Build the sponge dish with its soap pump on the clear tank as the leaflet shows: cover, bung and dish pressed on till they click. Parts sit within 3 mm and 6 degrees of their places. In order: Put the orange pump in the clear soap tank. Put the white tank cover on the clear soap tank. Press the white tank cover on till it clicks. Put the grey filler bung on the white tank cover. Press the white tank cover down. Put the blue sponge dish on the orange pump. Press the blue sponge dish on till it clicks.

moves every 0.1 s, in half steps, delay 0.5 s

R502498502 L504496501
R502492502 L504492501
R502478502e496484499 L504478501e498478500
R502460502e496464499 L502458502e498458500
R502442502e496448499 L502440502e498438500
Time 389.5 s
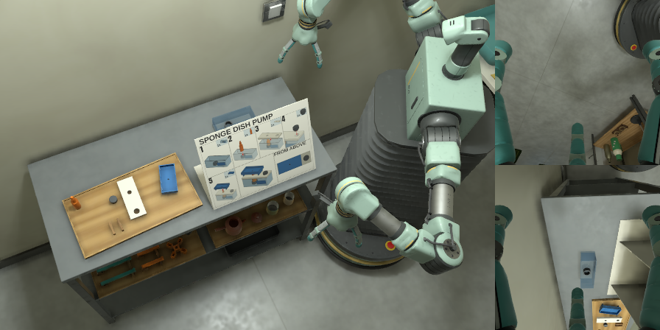C562 R566851556500600500487500401142t500418647i571541647m429541647e619761593 L584851388500600500512500599142t500582647i571459647m429459647e644811357

R504434501e498444498 L504432501e498434500
R505436503e500446498 L504434501e498436502
R503440503e498450498 L504440501e498440500
R502454502e493454497 L504452501e498448500
R502470502e489464498 L504468501e500462500
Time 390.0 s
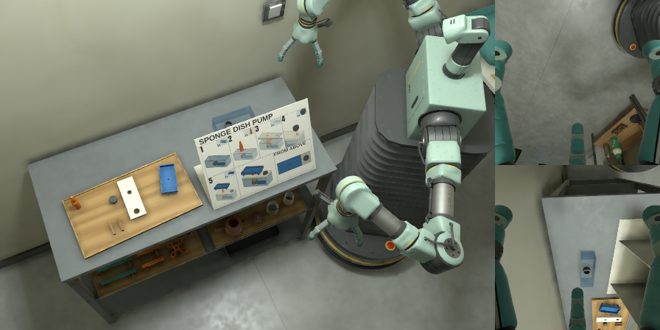C562 R566847556500600500487500401142t500418647i571541647m429541647e619758593 L584848388500600500512500599142t500582647i571459647m429459647e644809357

hold
hold
hold
R502496502
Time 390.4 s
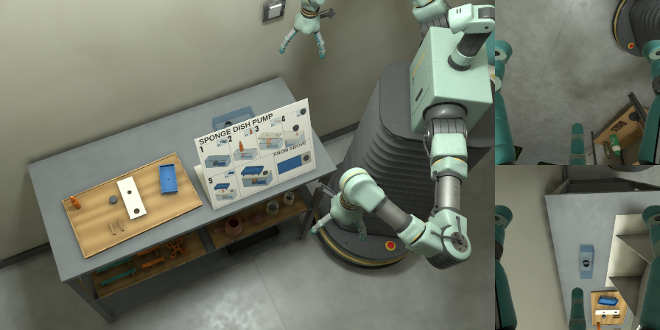C562 R566835556500600500487500401142t500418647i571541647m429541647e619746593 L584836389500600500512500599142t500582647i571459647m429459647e644796357

hold
hold
B500501499
B499504495
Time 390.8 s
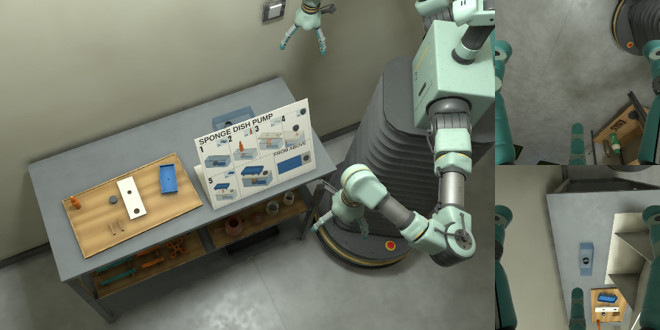C562 R566833556500600500487500401142t500418647i571541647m429541647e618743593 L584833388500600500512500599142t500582647i571459647m429459647e644794357

B497509489
B495514483
B494519477
L505498495 B493523472
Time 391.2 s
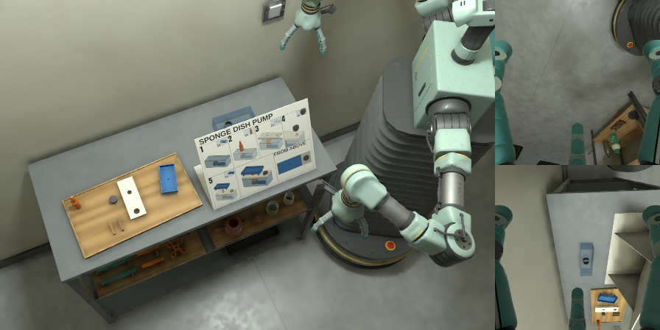C562 R566833556500600500487500401142t500418647i571541647m429541647e619743593 L584833389500600500512500599142t500582647i571459647m429459647e644794357

B492528466
B491532461
B490536456
B489540451
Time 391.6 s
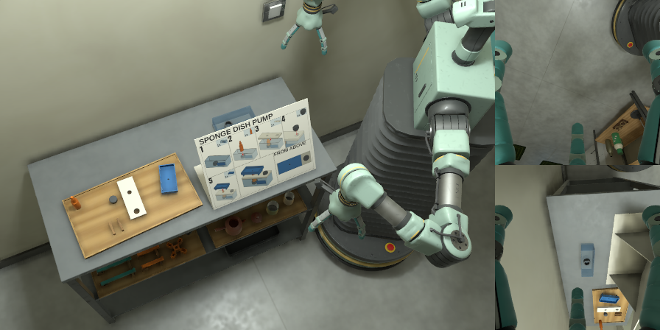C562 R568833557500600500485500401142t500418647i571541647m429541647e622743591 L581833389500600500515500599142t500582647i571459647m429459647e641794354

B488544446
B487548441
B486552437
B486556433
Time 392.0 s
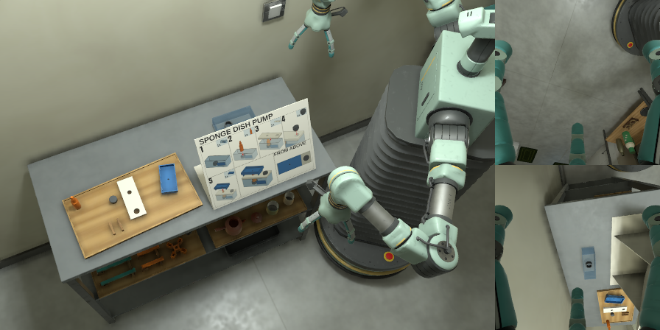C562 R577833555500600500475500403142t500418647i571541647m429541647e635743583 L572833386500600500525500597142t500582647i571459647m429459647e625794346

B485559429
B485561426
B484564422
B484566420
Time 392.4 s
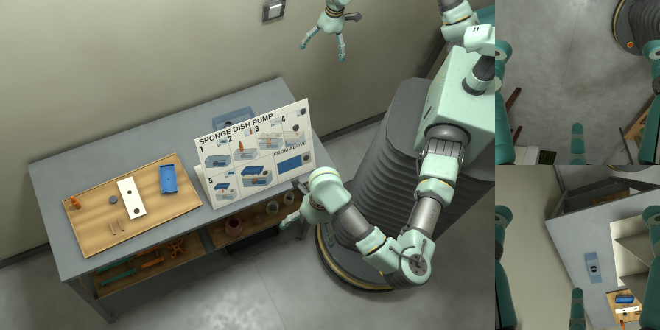C562 R587833552500600500462500407142t500418647i571541647m429541647e647743574 L561833386500600500538500593142t500582647i571459647m429459647e610794339

B483568417
B483570416
B483572413
B483573412
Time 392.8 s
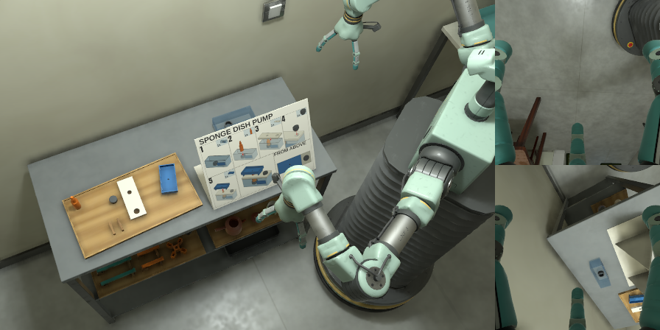C562 R601833546500600500445500416142t500418647i571541647m429541647e664743555 L544833387500600500555500584142t500582647i571459647m429459647e583794332

B483573411
B483573411
B483574411
B482574411
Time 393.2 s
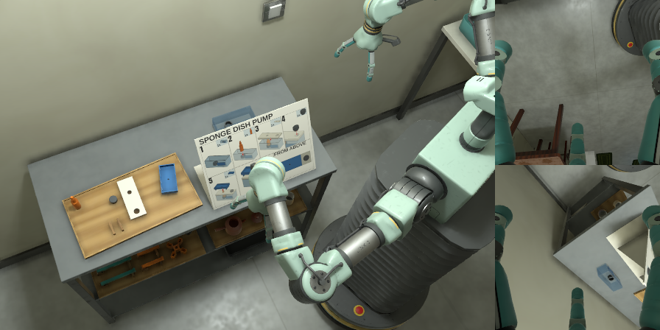C562 R616833535500600500428500431142t500418647i571541647m429541647e680743530 L524833393500600500572500569142t500582647i571459647m429459647e550793331

B482573411
B483572412
B483572414
B483570416
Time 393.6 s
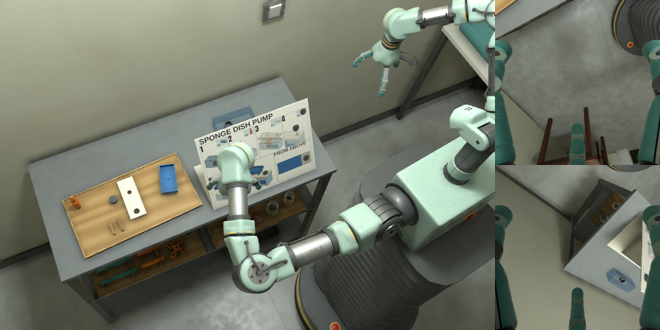C562 R630833517500600500412500453142t500418647i571541647m429541647e691743492 L503833406500600500588500547142t500582647i571459647m429459647e507793341

B483568418
B484566420
B485564423
B485561426
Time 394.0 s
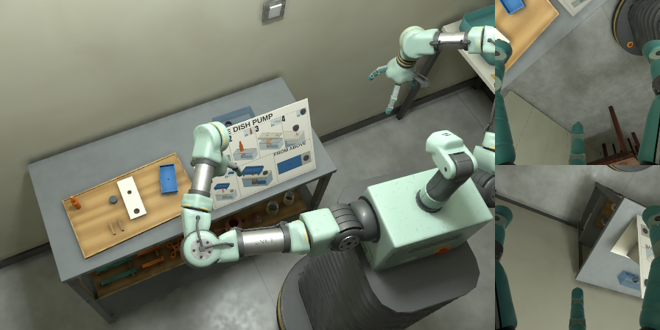C562 R637833501500600500404500473142t500418647i571541647m429541647e691743467 L490833420500600500596500527142t500582647i571459647m429459647e483793353

B485558429
B486555433
B487552437
B487548442
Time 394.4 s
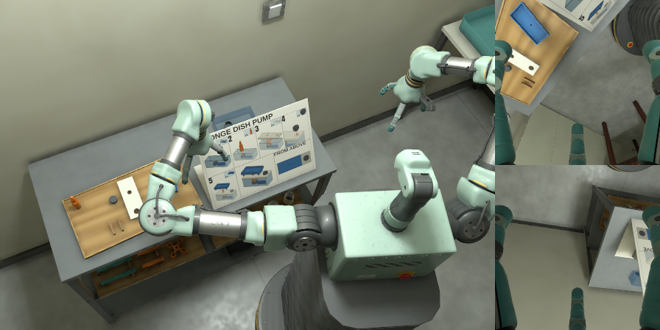C562 R641833483500600500400500496142t500418647i571541647m429541647e686743438 L479833438500600500600500504142t500582647i571459647m429459647e457793374

B488544446
B489540451
B490536456
B491531461
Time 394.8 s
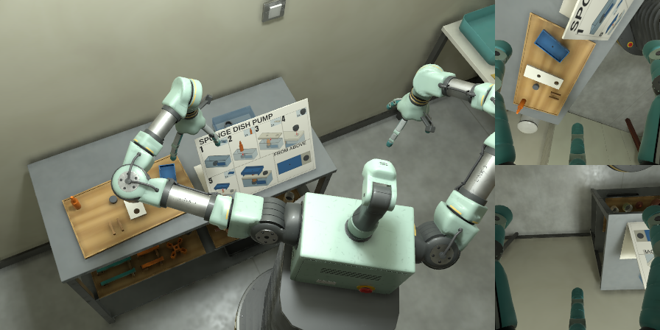C562 R641833467500600500401500516142t500418647i571541647m429541647e676743414 L473833455500600500599500484142t500582647i571459647m429459647e439793396

B492527466
B493523472
B495518478
B496513484
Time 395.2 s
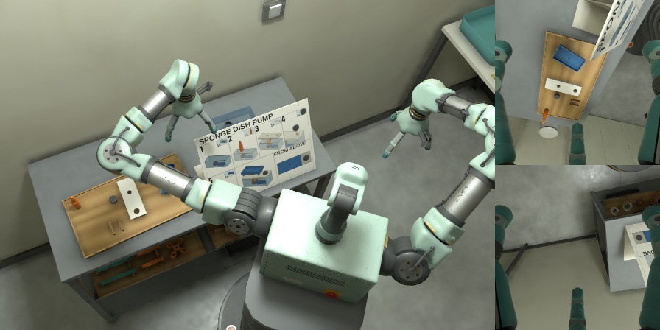C562 R639833455500600500405500531142t500418647i571541647m429541647e666743397 L471833469500600500595500470142t500582647i571459647m429459647e429793416

B497509489
hold
hold
hold
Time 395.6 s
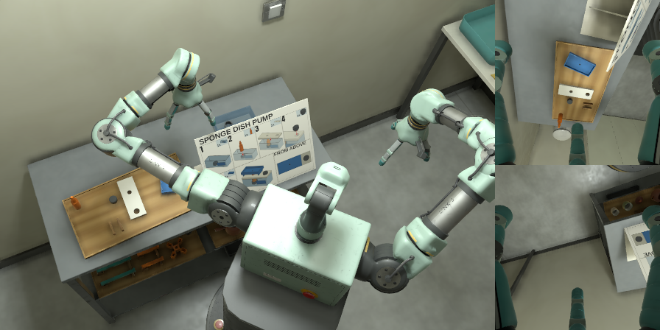C562 R637833448500600500408500540142t500418647i571541647m429541647e658743387 L471833477500600500592500460142t500582647i571459647m429459647e424793429

hold
hold
hold
E501500
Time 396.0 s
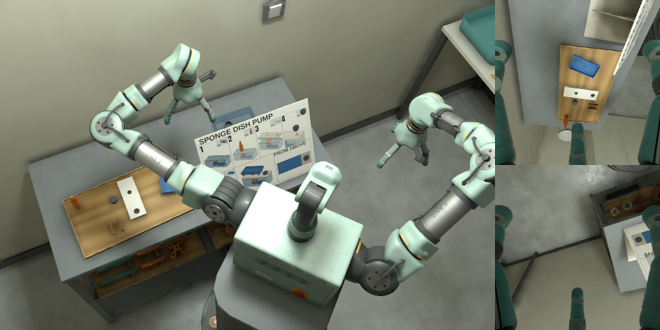C562 R636833445500600500410500543142t500418647i571541647m429541647e654743383 L471833481500600500590500457142t500582647i571459647m429459647e422793434

E513501
E536504
E569508
E602512
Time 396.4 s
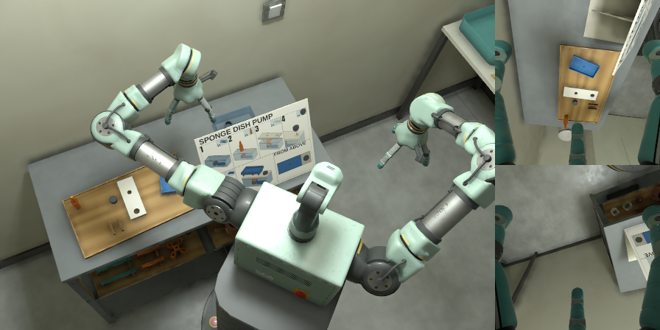C562 R636833445500600500410500543142t500418647i571541647m429541647e654743384 L471833480500600500590500457142t500582647i571459647m429459647e422794433

E631515
E652517
E663518
E664518
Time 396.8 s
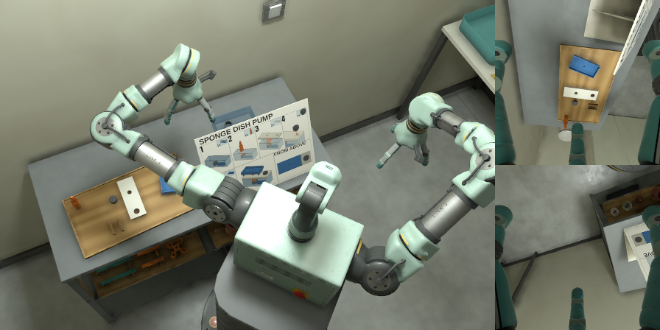C562 R636833445500600500410500543142t500418647i571541647m429541647e654743384 L471833480500600500590500457142t500582647i571459647m429459647e422794433

E653517
E632514
E603511
E567507
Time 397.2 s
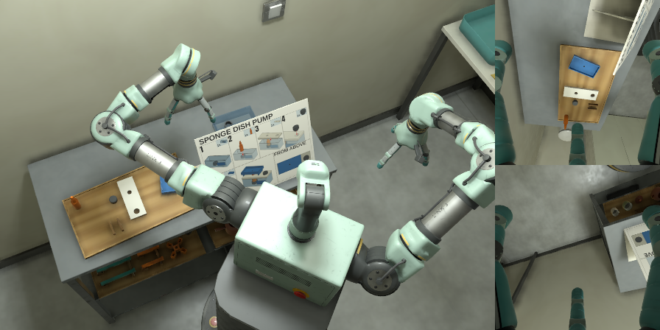C562 R636833445500600500410500543142t500418647i571541647m429541647e654743384 L471833480500600500590500457142t500582647i571459647m429459647e422794433

hold
hold
hold
hold
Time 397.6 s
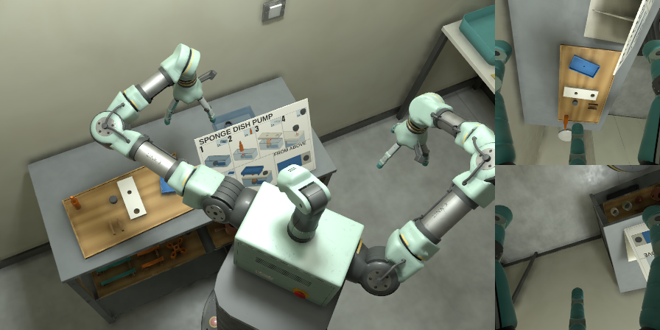C562 R636833445500600500410500543142t500418647i571541647m429541647e654743384 L471833480500600500590500457142t500582647i571459647m429459647e422794433

hold
hold
hold
hold
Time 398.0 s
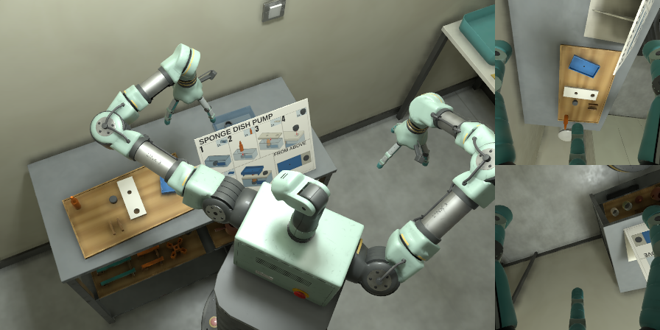C562 R636833445500600500410500543142t500418647i571541647m429541647e654743384 L471833480500600500590500457142t500582647i571459647m429459647e422794433

L500496497
L497494500
L494494502501500501500
L491492505503498503500
L488492508e504480502
L485490510502496506500e504474502
L479488513502496506500e503468497
L475486514504494507500e503470497
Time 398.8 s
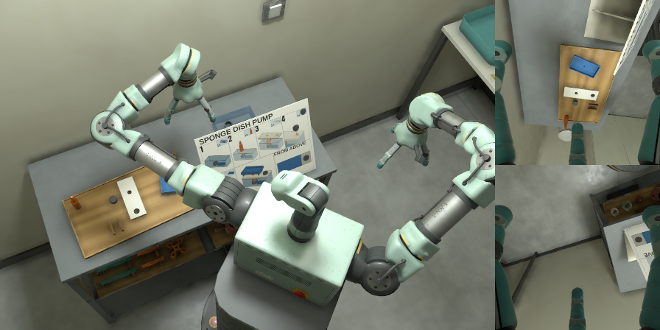C562 R636833445500600500410500543142t500418647i571541647m429541647e654743384 L471833481500600500590500457142t500582647i571459647m429459647e422793434

L469484517504494507500e502466493
L464482516504492507500e501462489
L455480516505490509500e499464487
L448478514507488507500e497464481
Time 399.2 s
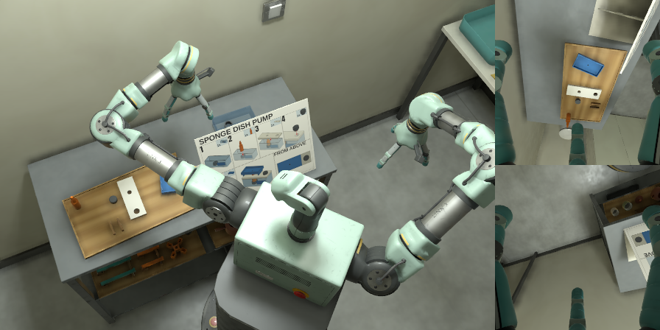C562 R636833445500600500410500543142t500418647i571541647m429541647e654743384 L468832483498600501591502459142t500582647i571459647m429459647e422791433

L438476512507486507500e496464477
L429476510507484507500e495464473
L419476505508482509500e492466467
L411476499508480509500e490468461
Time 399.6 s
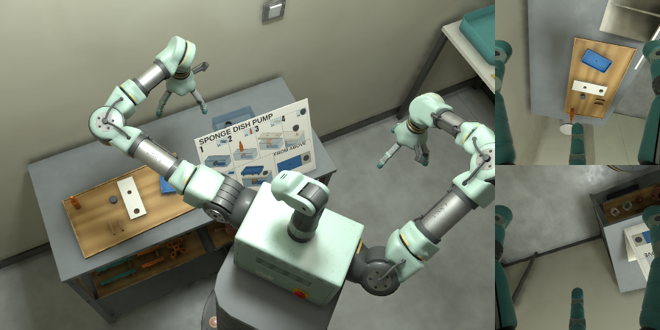C562 R636833445500600500410500543142t500418647i571541647m429541647e654743384 L463830487494600503592507463142t500582647i571459647m429459647e422786432

L401478491508478509500e488470457
L393480482507476507500
L387484475507474507500
L382488466507472505500
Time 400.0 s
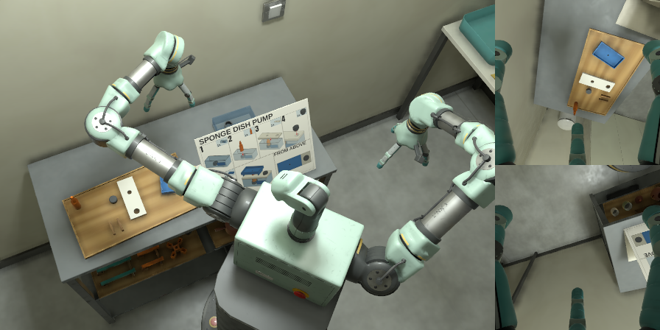C562 R636833445500600500410500543142t500418647i571541647m429541647e654743384 L451826490489599505595512471142t500582647i571459647m429459647e421780428

L377494457505470503500e482496441
L376502447506468500500e481506439
L376510436504468499500e480516438
L380522427504468499500e481518434
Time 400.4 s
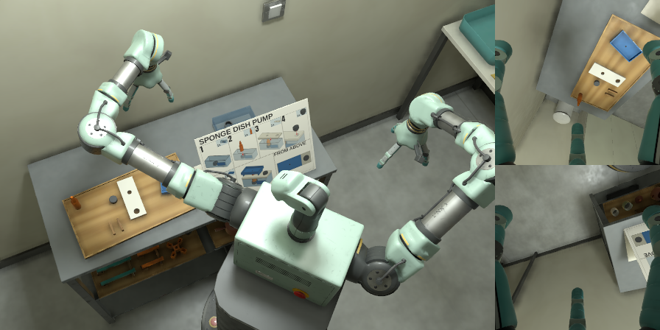C562 R636833445500600500410500543142t500418647i571541647m429541647e654743384 L431823488483598508598518487142t500582647i571459647m429459647e418774417

L384532421503468497500e483522435
L390542415502470496500e484528437
L399550410502470493500e484536439
L409560409501472492500e487540440
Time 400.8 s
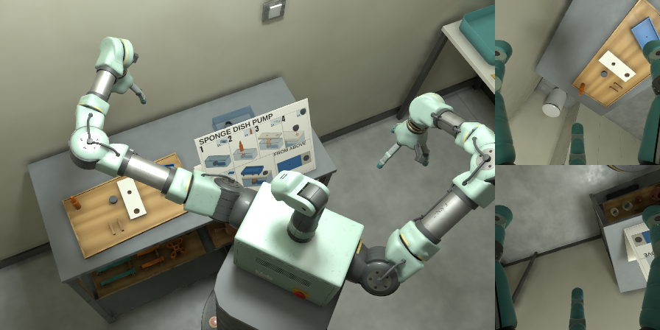C562 R636833445500600500410500543142t500418647i571541647m429541647e654743384 L412823481481598508598519504142t500582647i571459647m429459647e416774408

L422570409499472490500e489542445
L432574411499476490500e490548450
L443578414499478490500e493548453
L455578419499480490500e494552457
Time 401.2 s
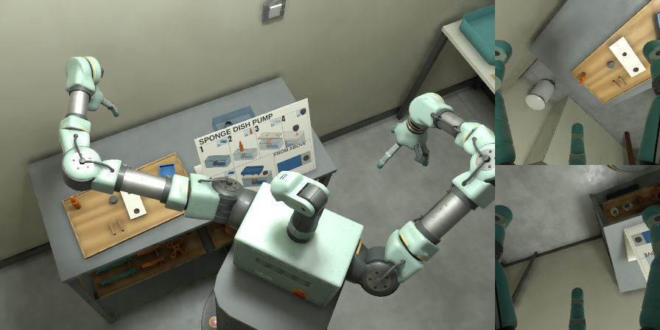C562 R636833445500600500410500543142t500418647i571541647m429541647e654743384 L391829468482598507596516523142t500582647i571459647m429459647e412777395

L465578424496482490500e496548466
L473574430496484490500e498550470
L483570438496486490500
L489564448498488491500
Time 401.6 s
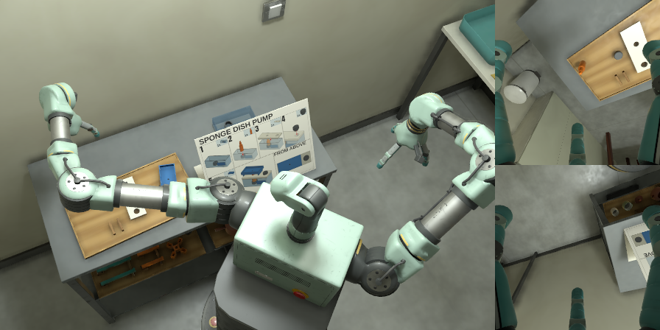C562 R636833445500600500410500543142t500418647i571541647m429541647e654743384 L377842452488599504592510538142t500582647i571459647m429459647e410785385

L494556454498490491500
L497546463499492493500
L499534472499494496500
L501522480500496497500e499518496
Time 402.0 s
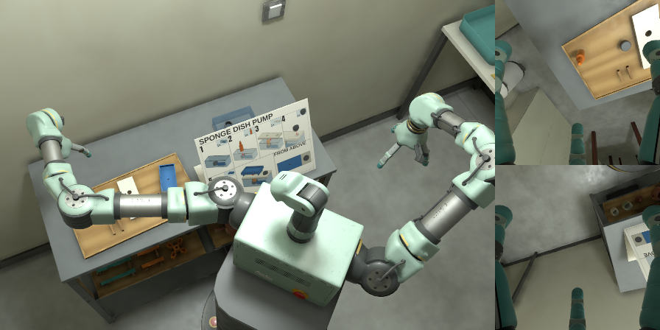C562 R636833445500600500410500543142t500418647i571541647m429541647e654743384 L371856439494600502588505548142t500582647i571459647m429459647e410794377

Le501512499
hold
L500496497500500500500
hold
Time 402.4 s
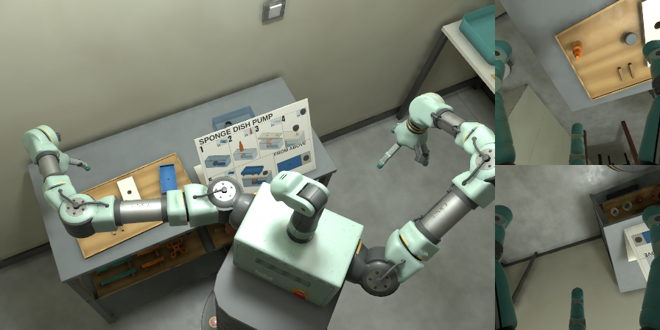C562 R636833445500600500410500543142t500418647i571541647m429541647e654743384 L370867432499600500585501553142t500582647i571459647m429459647e410799373

hold
hold
hold
hold
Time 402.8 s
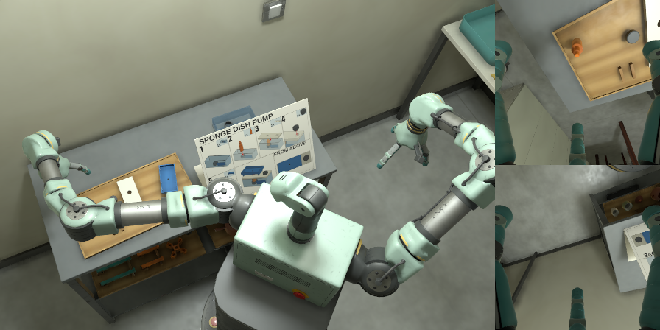C562 R636833445500600500410500543142t500418647i571541647m429541647e654744384 L370869430500600500584500554142t500582647i571459647m429459647e410802372

L503494495
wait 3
L500498497t500497500i498501500m502501500
L500500497t500489500i490506500m510506500
L500504497t500488500i490506500m510506500
L501506499t500490500i490505500m510505500
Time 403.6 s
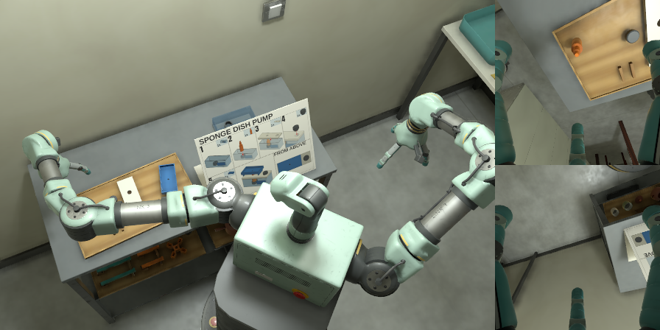C562 R636833445500600500410500543142t500418647i571541647m429541647e654744384 L370869430500600500584500554142t500582647i571459647m429459647e410801372

L501510499t500493500i491505500m509505500
L501512499t500495500i490506500m510506500
L502518496t500495500i491506500m509506500
L502520496t500494500i491506500m509506500
L502524496t500493500i490506500m510506500
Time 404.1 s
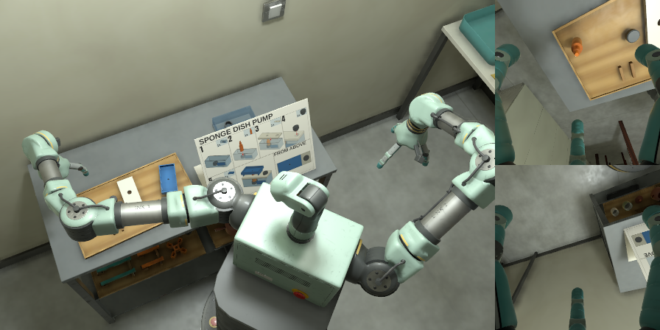C562 R636833445500600500410500543142t500418647i571541647m429541647e654744384 L370869430500600500584500554128t500572647i562464647m438464647e410802372

L500528497t500492500i490505500m510505500
L500532497t500492500i490506500m510506500e501528504
L500534497t500491500i490506500m510506500
L501532499t500492500i490506500m510506500
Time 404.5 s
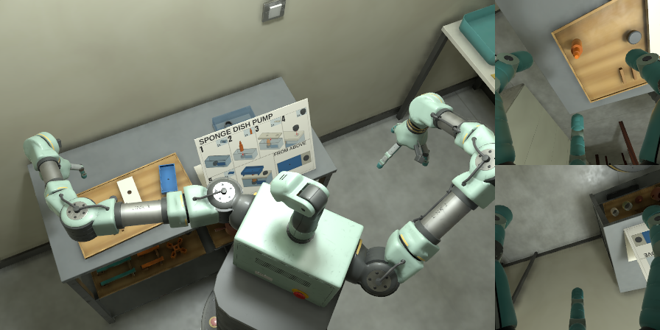C562 R636833445500600500410500543142t500418647i571541647m429541647e654744384 L370872430500600500584500554106t500564647i551470647m449470647e410803372

L500530497t500491500i490505500m510505500
L501526499t500488500i495503500m505503500
L502524496t500488500i496502500m504502500
L503520497t500495499i498501499m502501499
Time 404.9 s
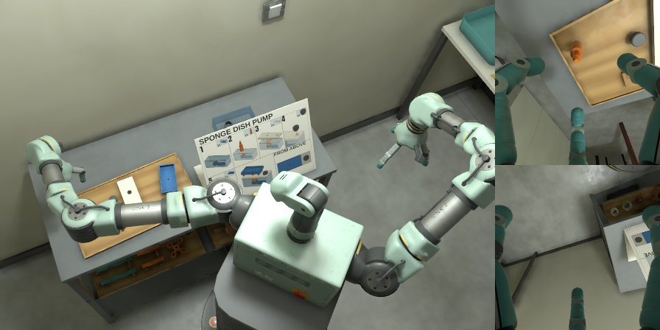C562 R636833445500600500410500543142t500418647i571541647m429541647e654744384 L370877430500600500584500554082t500555647i540477647m460477647e410806373

L502518496t500490497i485509495m515509495
L500512497t500496500i499500500m501500500
L500510497t500491498i490505497m510505497
Lt500500501i507496502m493496502
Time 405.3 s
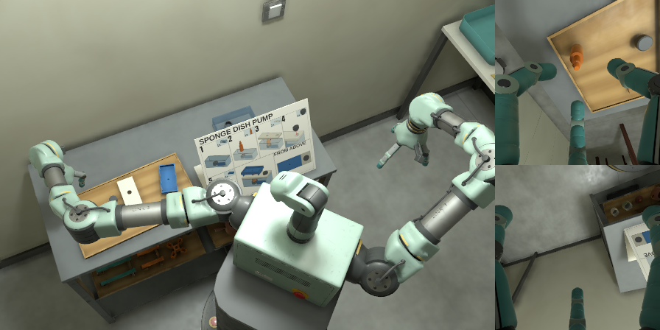C562 R636833445500600500410500543142t500418647i571541647m429541647e654744384 L370883430500600500584500554058t500543647i529483647m471483647e410810373

L501502499
L500500497
hold
hold
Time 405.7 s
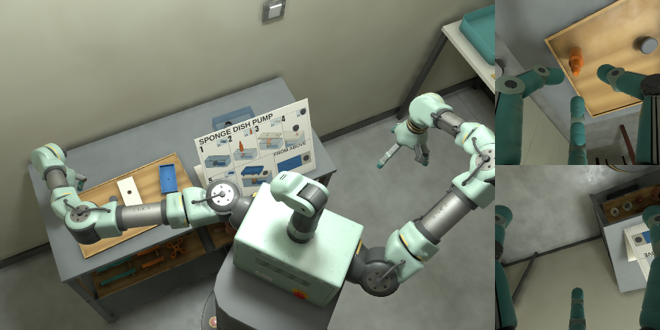C562 R636833445500600500410500543142t500418647i571541647m429541647e654744384 L370887430500600500584500554038t500532645i521488645m479488645e410812374

hold
L500506497t500497500i496502500m504502500
L500518497t500489500i490506500m510506500
L500534497t500494500i495503500m505503500e502530511
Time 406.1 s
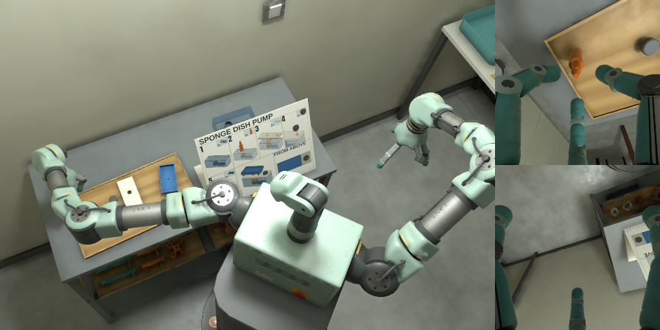C562 R636833445500600500410500543142t500418647i571541647m429541647e654744384 L370888430500600500584500554046t500531646i526485646m473485646e410813374

L500544497t500495498i493504497m507504497
L500542497t500498500i497502500m503502500
L500532497t500497501i497502501m503502501
L500516497
Lt500496500i496502500m504502500
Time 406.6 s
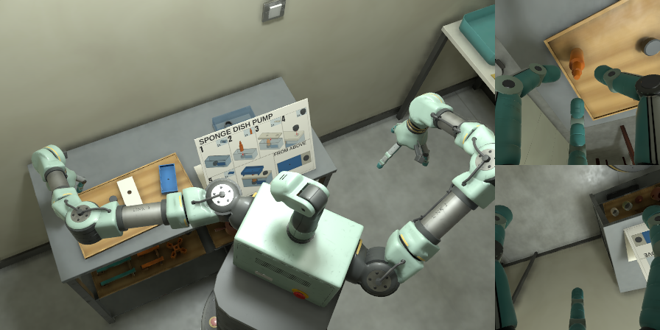C562 R636833445500600500410500543142t500418647i571541647m429541647e654744384 L370890430500600500584500554040t500528646i524486647m476486647e410814374

Lt500496499i494503498m506503498
Lt500489496i486508493m514508493
Lt500499500i499501500m501501500
Lt500494498i493504497m507504497
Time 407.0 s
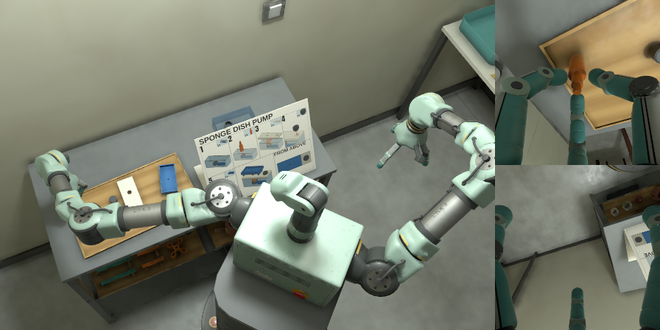C562 R636833445500600500410500543142t500418647i571541647m429541647e654743384 L370897430500600500584500554027t500522646i518489646m482489646e411819376

Lt500488494i485509491m515509491
Lt500482490i478513484m522513484
Li480512485m520512485
hold
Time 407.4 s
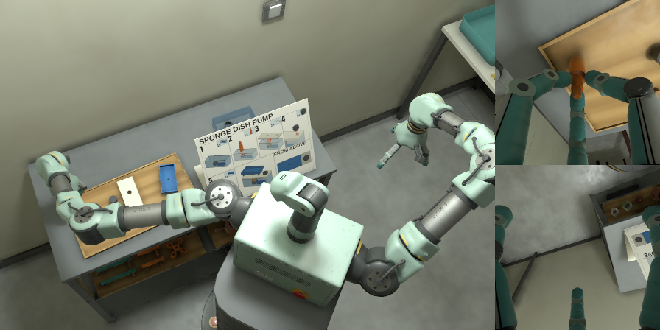C562 R636833445500600500410500543142t500418647i571541647m429541647e654743384 L370898430500600500584500554013t500516645i512493645m488493645e411819376

hold
hold
hold
L504486499
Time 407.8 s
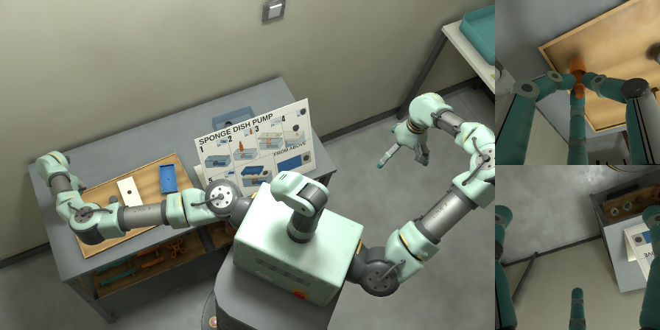C562 R636833445500600500410500543142t500418647i571541647m429541647e654743384 L370898430500600500584500554008t500514645i509495644m491495644e411819376

L507470502
L525448513
L545432527501500499500e496468490
L574430544e496472496
L589440555
L602454564
L605466567e495490531
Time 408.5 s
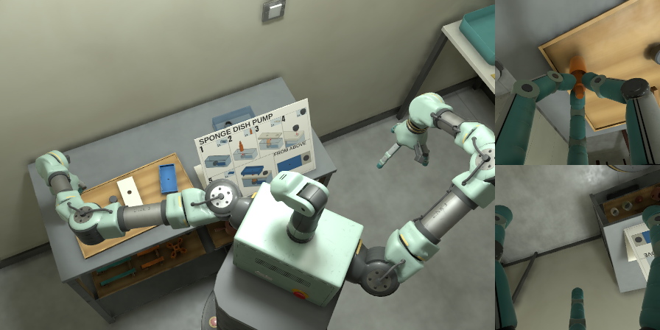C562 R636833445500600500410500543142t500418647i571541647m429541647e654743384 L370896430500600500584500554008t500514645i509495644m491495644e411818375

L609474569e496502541
L609478569
L610482571500500497500
L610486571e499504568
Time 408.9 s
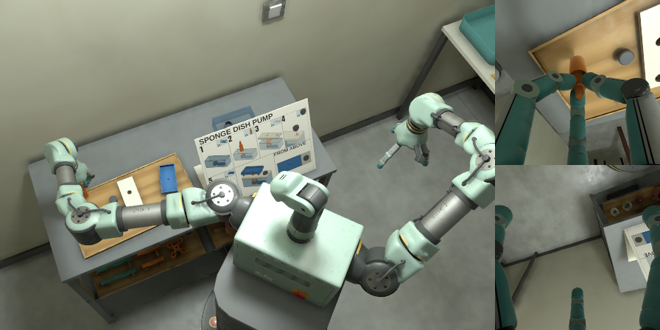C562 R636833445500600500410500543142t500418647i571541647m429541647e654743384 L381885437500600501584500554008t500514645i509495644m491495644e410813374

L610490571e501506574
L610490571501500499500e505510581
L609492569
L610492571
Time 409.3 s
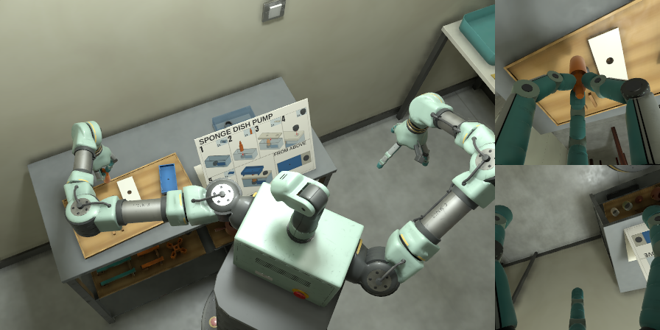C562 R636833445500600500410500543142t500418647i571541647m429541647e654743384 L399881449500600500584500554008t500514645i509495644m491495644e410812380

R502498496 L611494568501500499500
L612494569
L611496568
L610498571
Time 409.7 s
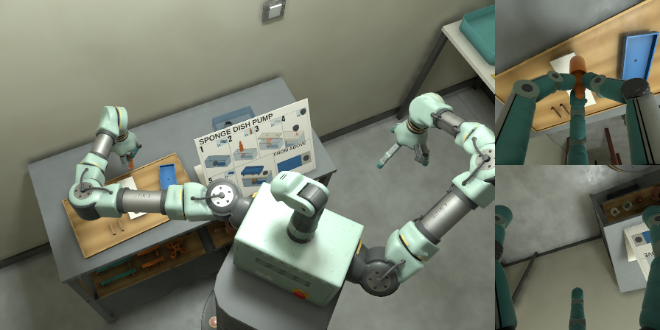C562 R636833445500600500410500543142t500418647i571541647m429541647e654743384 L419879462501600500584499554008t500514645i509495644m491495644e410812392

L608498570501500499500
L608500570
L609500569503500497500
L612502569
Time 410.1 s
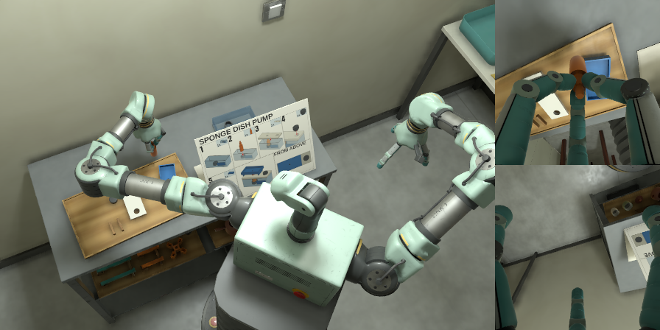C562 R636833445500600500410500543142t500418647i571541647m429541647e654743384 L438879475501600501584499554008t500514645i509495644m491495644e412810409

L611502568
L612502569
L609504569501500499500e593482596
L609506569e603484593
